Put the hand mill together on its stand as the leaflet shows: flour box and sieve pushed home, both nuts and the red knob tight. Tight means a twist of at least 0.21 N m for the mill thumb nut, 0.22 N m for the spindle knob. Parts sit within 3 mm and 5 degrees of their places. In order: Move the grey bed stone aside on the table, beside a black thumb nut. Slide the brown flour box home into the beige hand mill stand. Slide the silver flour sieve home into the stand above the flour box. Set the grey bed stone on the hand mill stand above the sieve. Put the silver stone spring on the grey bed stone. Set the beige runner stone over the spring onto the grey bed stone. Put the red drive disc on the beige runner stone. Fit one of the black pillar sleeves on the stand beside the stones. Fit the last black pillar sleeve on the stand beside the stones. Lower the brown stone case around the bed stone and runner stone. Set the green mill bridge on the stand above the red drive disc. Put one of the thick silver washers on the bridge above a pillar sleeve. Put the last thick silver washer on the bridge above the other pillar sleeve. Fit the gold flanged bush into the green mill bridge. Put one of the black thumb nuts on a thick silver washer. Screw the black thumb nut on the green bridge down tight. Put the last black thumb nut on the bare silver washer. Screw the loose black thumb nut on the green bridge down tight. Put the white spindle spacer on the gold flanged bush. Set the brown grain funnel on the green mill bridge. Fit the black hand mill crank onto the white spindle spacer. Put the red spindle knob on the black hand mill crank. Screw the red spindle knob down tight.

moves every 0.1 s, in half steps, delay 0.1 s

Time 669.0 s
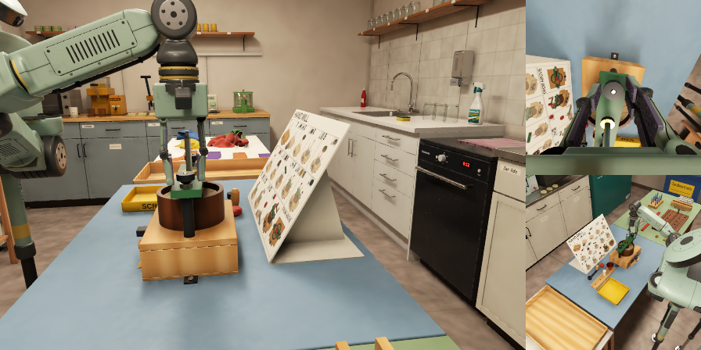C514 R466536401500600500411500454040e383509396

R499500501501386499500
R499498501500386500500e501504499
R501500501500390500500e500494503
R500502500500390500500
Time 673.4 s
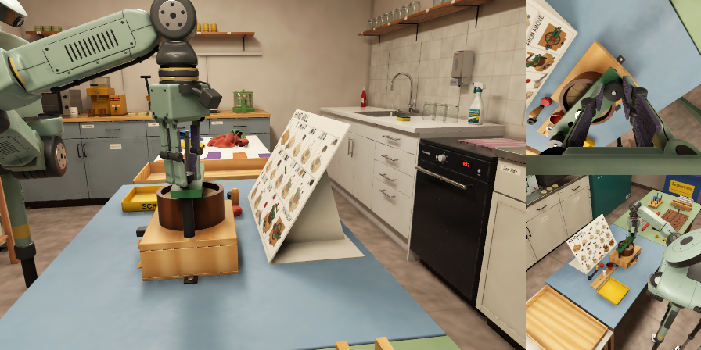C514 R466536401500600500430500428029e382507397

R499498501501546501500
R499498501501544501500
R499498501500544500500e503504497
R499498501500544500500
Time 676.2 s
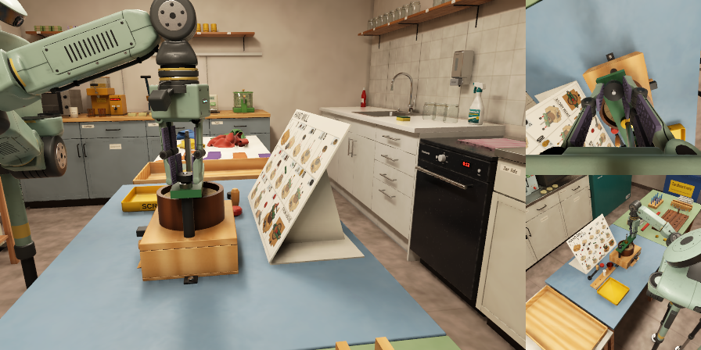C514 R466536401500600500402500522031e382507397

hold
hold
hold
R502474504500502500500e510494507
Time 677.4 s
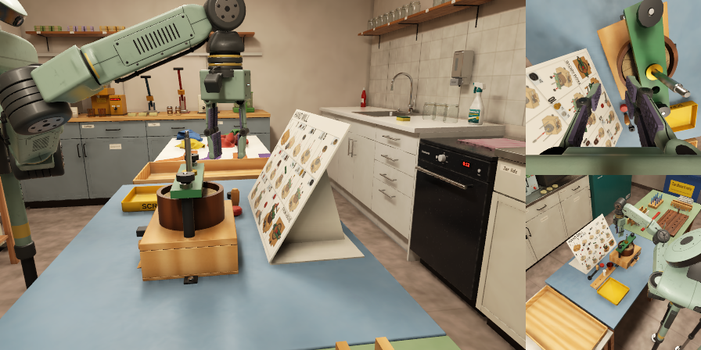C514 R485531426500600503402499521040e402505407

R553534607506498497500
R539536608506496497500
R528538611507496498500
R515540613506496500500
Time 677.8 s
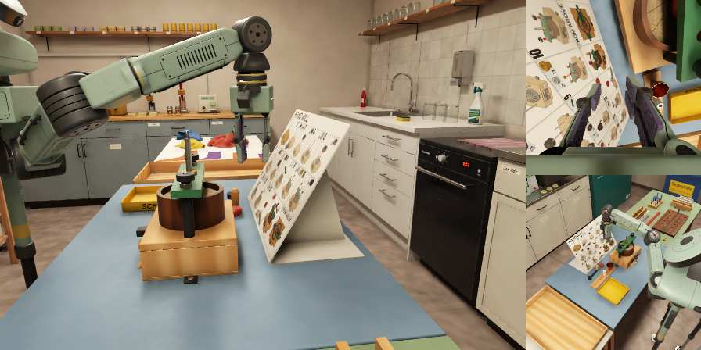C514 R495538450501600507402499519040e415508416

R504540613504498498500
R490544616506498497500e526526516
R480544615507496498500
R472542613
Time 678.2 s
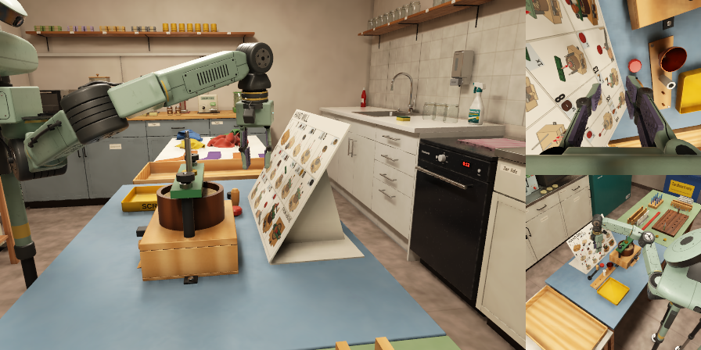C514 R495548478501599511401499516040e423514422

R467540609506498500500
R475534586
R485526563
R495514531
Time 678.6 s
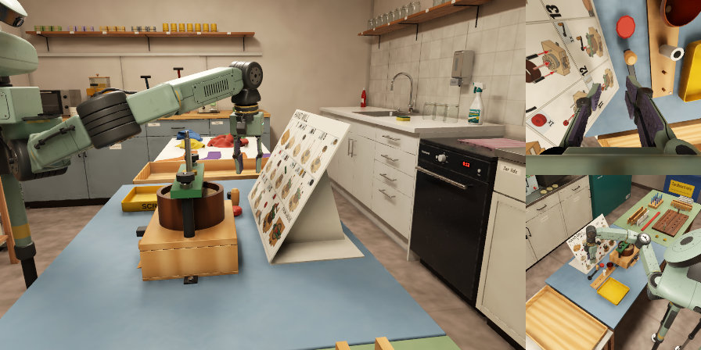C514 R489556497501599513401499515040e427516426

hold
R500500500
hold
B499500500
B491499500
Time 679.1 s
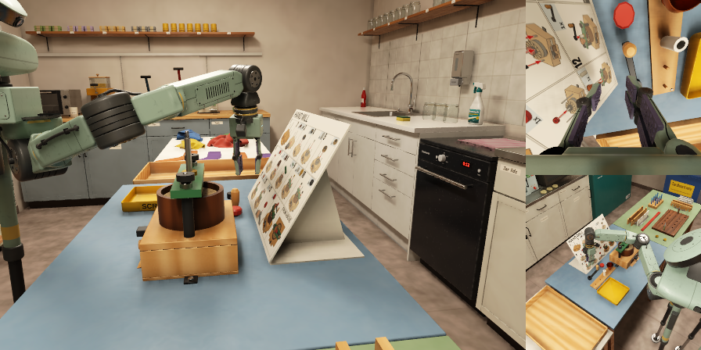C514 R489556498501599513401499515040e427516427

B476498500
B460496500
B450495501
B449495501
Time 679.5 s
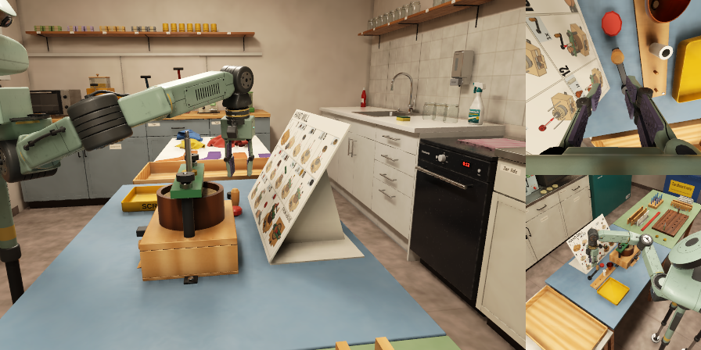C514 R481557495501599513401499515040e419516424

B454496501
B467497500
B483498500
hold
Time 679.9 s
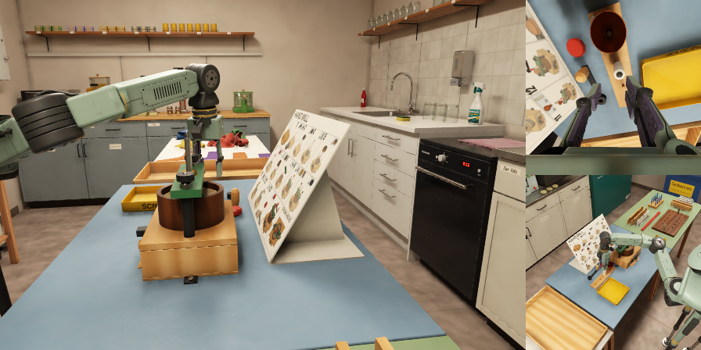C514 R462556488502599514401499515040e400516417

hold
hold
hold
hold
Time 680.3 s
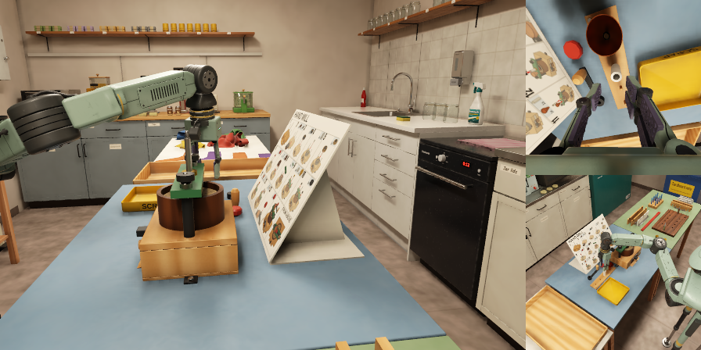C514 R462557488501599514401499515040e400516416

hold
R496496499
R493496499
R493514499
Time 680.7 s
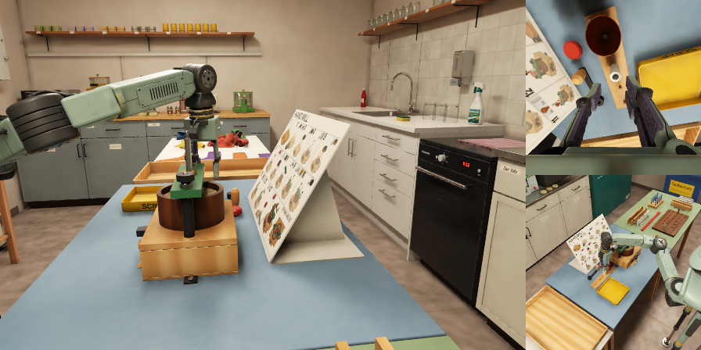C514 R461556488501599514401499515040e400516416

R494532500501498499500
R496528499
hold
hold
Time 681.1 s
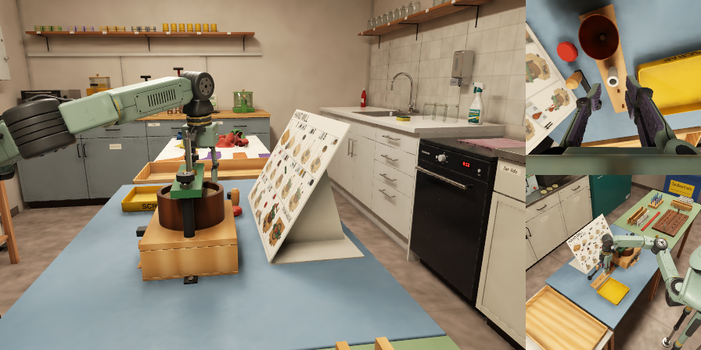C514 R460561488502599514401500514040e399518414

hold
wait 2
R501524501
R501548501
R501558501
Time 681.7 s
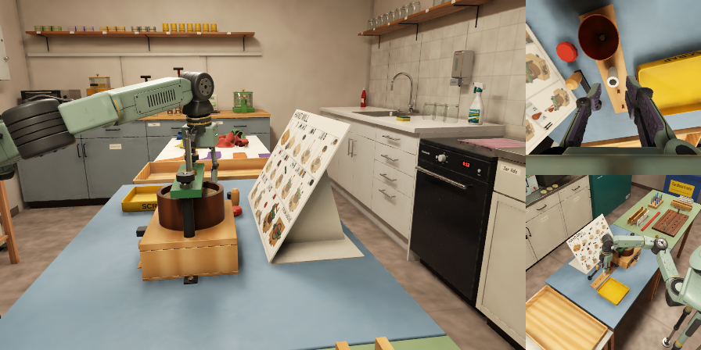C514 R460562488502599514401500514040e399519414

R500554500
R500542500
R500528500
R500514500
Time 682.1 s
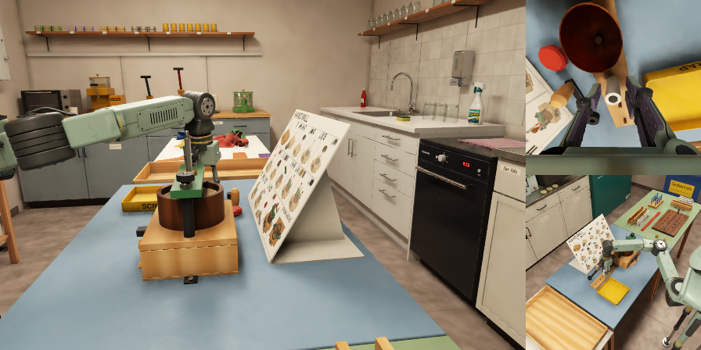C514 R460573488502599514401500514040e399524412

hold
hold
R500500500500502500476
hold
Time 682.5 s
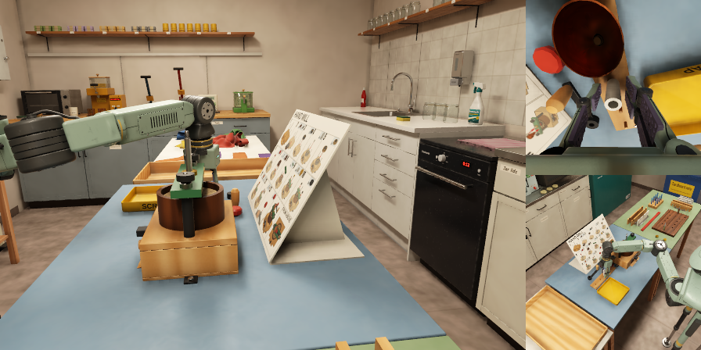C514 R460575488502599514401500514040e399525412

hold
hold
hold
hold
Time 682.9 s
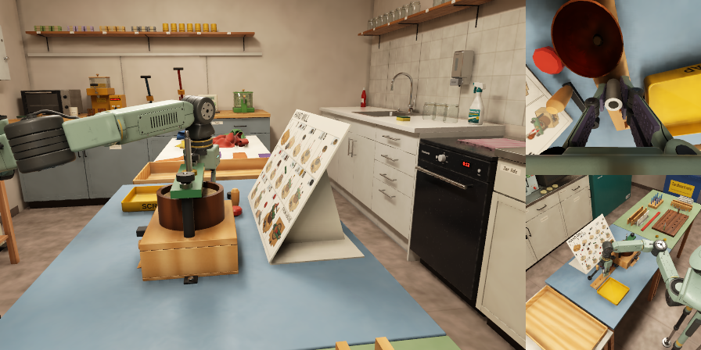C514 R460575488502599514401500515021e399525412

hold
R500500500500500500493
R500500500500500500504
hold
hold
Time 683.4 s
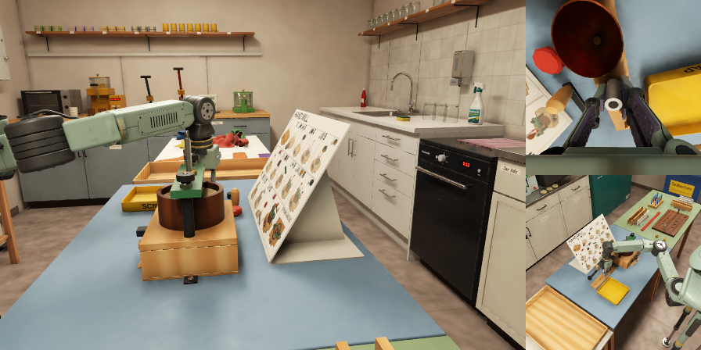C514 R460575488502599514401500515020e399525412

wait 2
R500466497
R500430494500502500500
R502400477500508500500
R503394456499514501500e480454495
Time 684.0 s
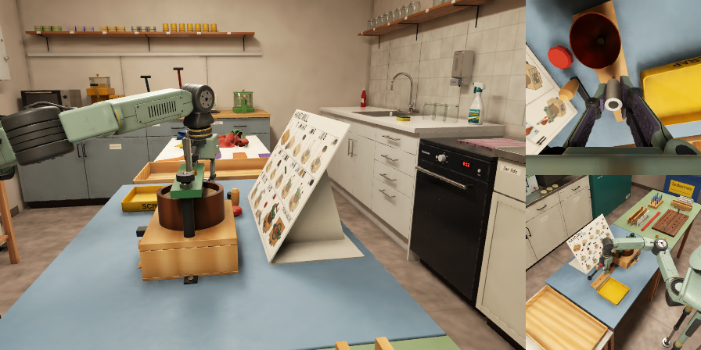C514 R460565487502599514401500516020e399521413

R505394436499518501500e473458488
R504400425500520500500
R504408419500522500500
R505410409500526500500
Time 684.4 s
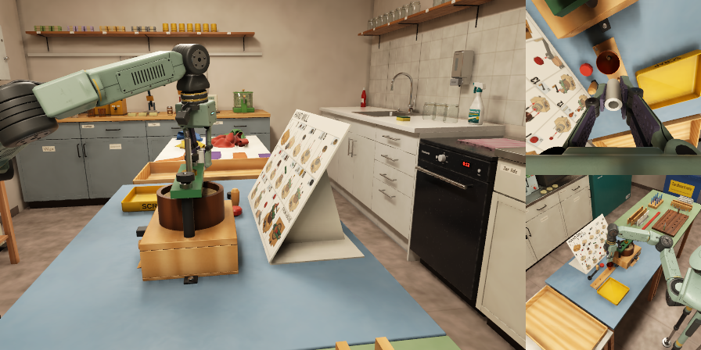C514 R461543473504599514405500530020e393511410

R505416404499526501500
R505420401499526501500
R505428401500524500500
R505434398499524499500
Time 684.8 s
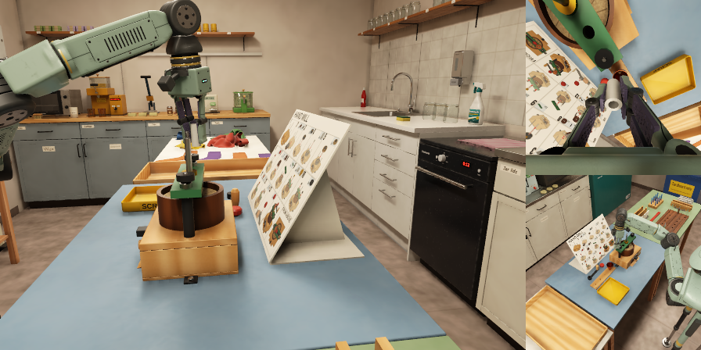C514 R462525452506599513412499548020e385503408

R505442395497520500500
R506448394497518500500
R507472411499512499500
R505492430499508499500
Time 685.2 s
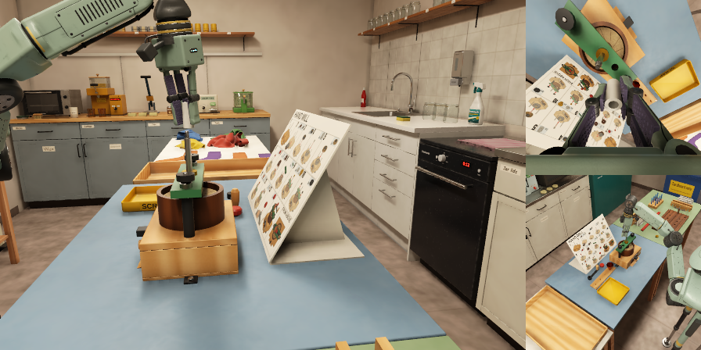C514 R463513430508599512420499560020e381497408

R502502463
hold
hold
hold
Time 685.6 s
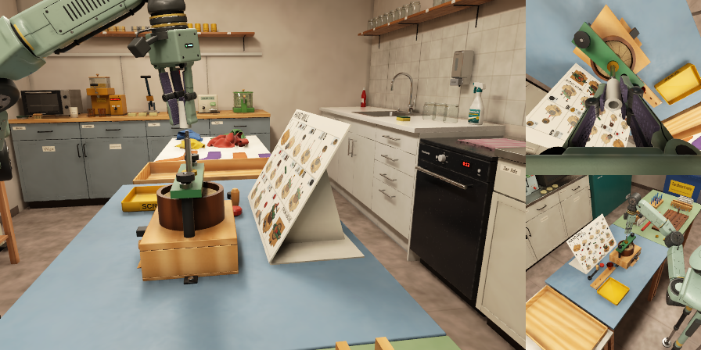C514 R463513423509599511421500561020e380497407

hold
hold
R501500501
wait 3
R501506499
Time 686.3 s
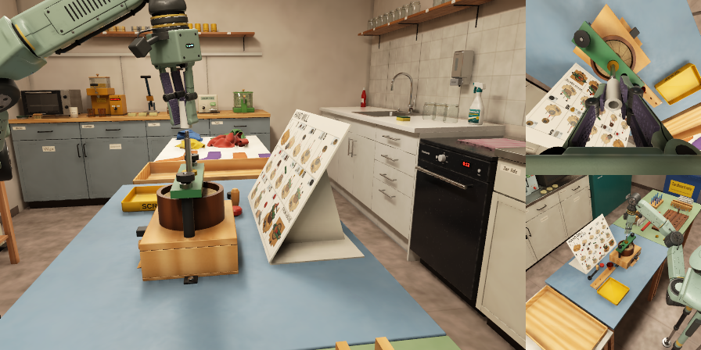C514 R463513423509599511421500561020e380497407

R503514500
R501520499
R500520500
R500522500
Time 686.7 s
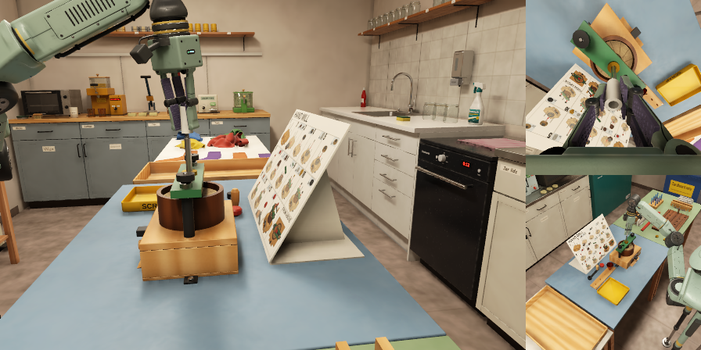C514 R464516423509599511421500561020e380498406

R500526500
R500540500
R500556500501500501500e495534473
R500562500
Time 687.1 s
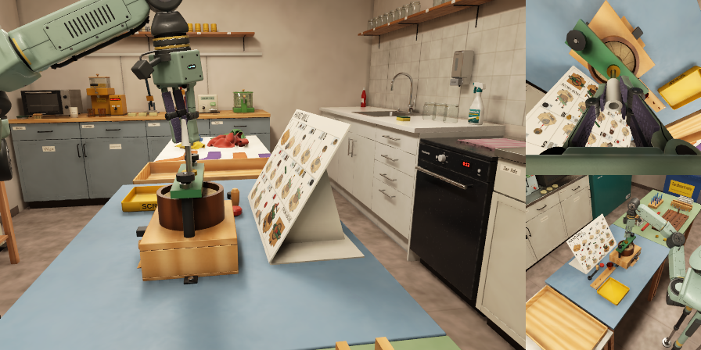C514 R464523423509599511421500561020e379501403

R500556500
R500540500
R500522500
R500508500
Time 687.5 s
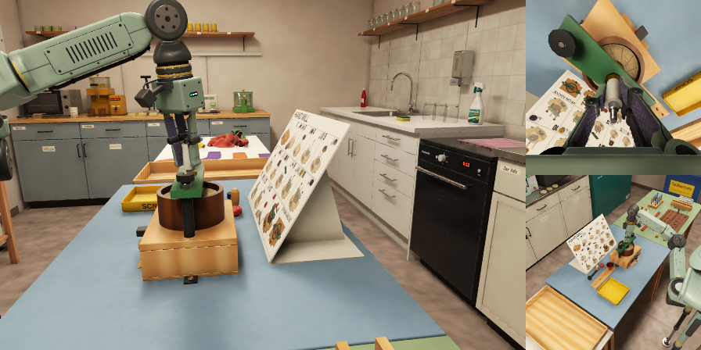C514 R464534423508599512421499561020e377507398

hold
hold
R499500499500500500514
hold
R500500500
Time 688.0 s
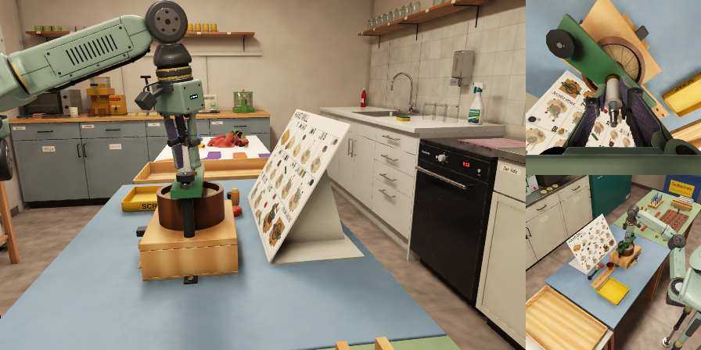C514 R464534423508599512421499561020e377508397

hold
hold
hold
R500464500
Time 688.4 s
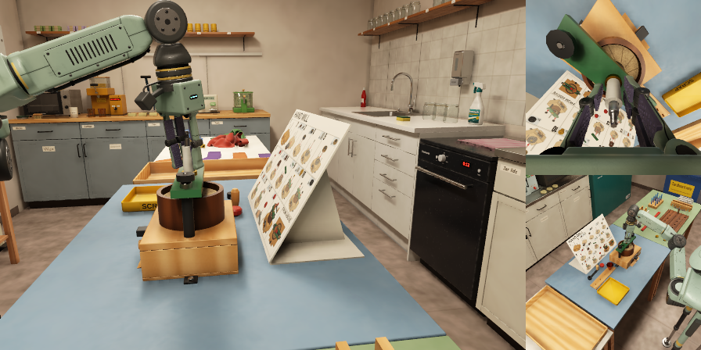C514 R464534423508599512421499561034e377508397

R500432500500500500538
R499426510
R501444523497494500500
R499466548496480499500
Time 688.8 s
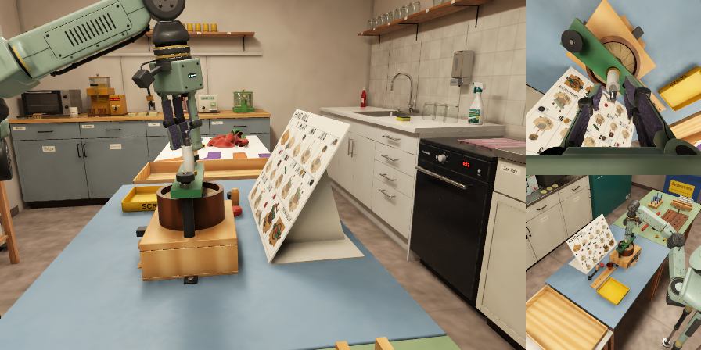C514 R464523423508599512421499561039e379502402

R498488575496468499500
R498510591493454499500
R499528598490444499500
R499540592492440500500
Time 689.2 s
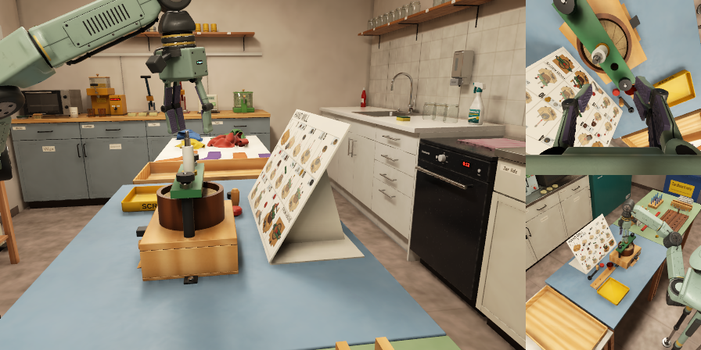C514 R463520438507599509409502542072e383500407

R499548584493438499500
R499558578493436499500
R498564569493438502500e534538513
R498574561494438503500e536546511
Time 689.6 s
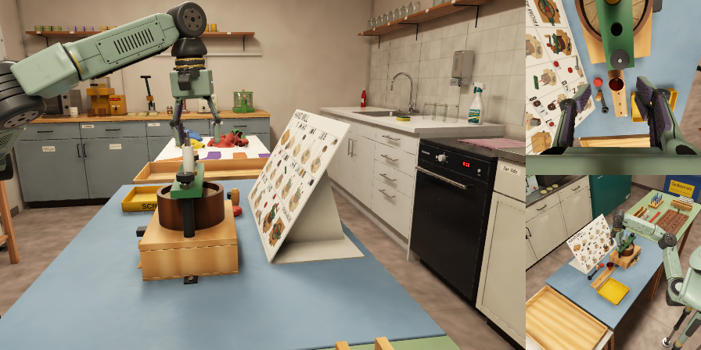C514 R463530457504600505400504496072e389504411

R499584554494438503500
R499588540496446502500
R498586528496456502500
R498574514499470501500e505524494
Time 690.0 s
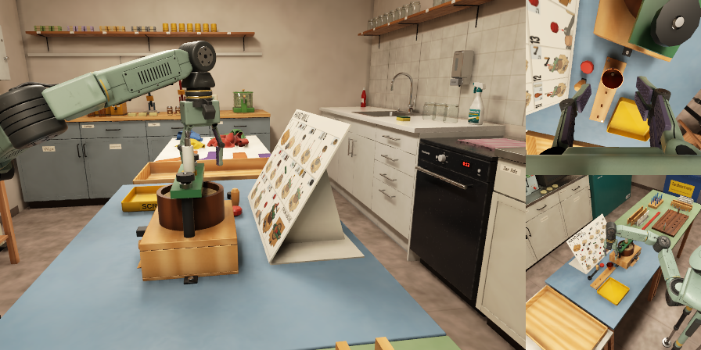C514 R463548468500600501412501453072e396514413

R500552506499484501500e497504494
R500528500500492500500e496496496
hold
hold
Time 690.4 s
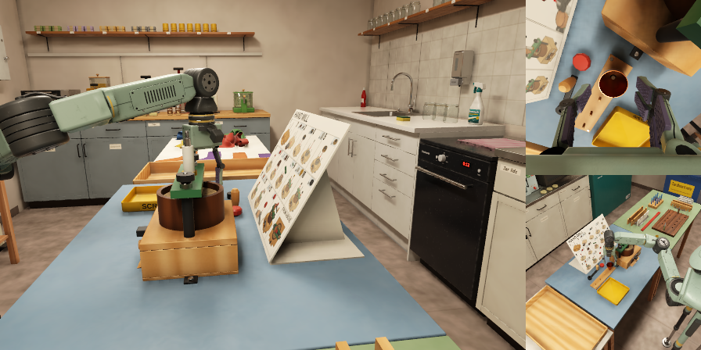C514 R463560470499600500421499439072e397517412

hold
hold
R499518501
R499536501
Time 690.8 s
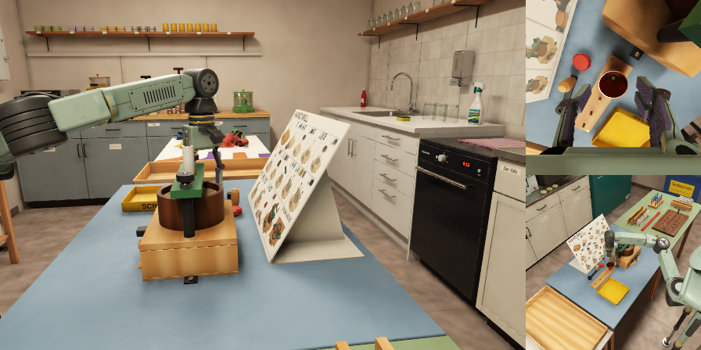C514 R463560470500600500421500439072e396517412

R500536500
R500522500
R499510499
hold
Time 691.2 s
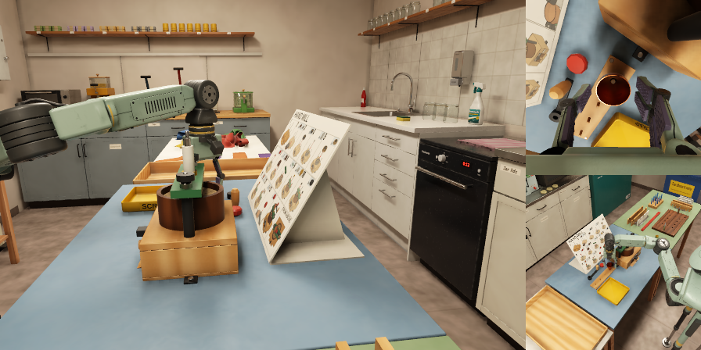C514 R462567470499600500420499439072e397520411

hold
R500500503500500500477
hold
R500500500
